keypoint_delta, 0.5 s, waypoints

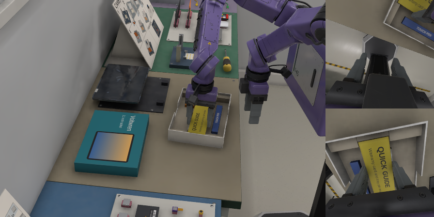R 144 879 1258, 0 100 0, -98 0 20, 55. L 289 787 1172, 0 100 0, -5 0 100, 59. Base. Camera 919, 2 55 83, 100 -3 0

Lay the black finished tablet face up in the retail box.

R500499500514499496485499504 B500500500
